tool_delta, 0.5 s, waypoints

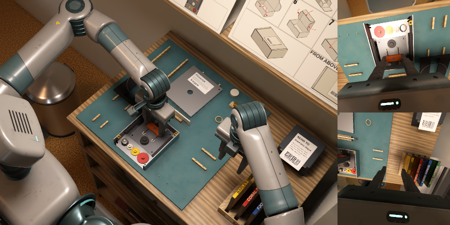R 218 1145 512, 0 100 0, 75 0 -66, 56. L -8 1278 694, 0 100 0, -74 0 67, 55. Base. Camera 1331, 3 86 51, 100 -3 0

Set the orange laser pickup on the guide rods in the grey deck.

R499500501 L500500506500500499490 B500500500
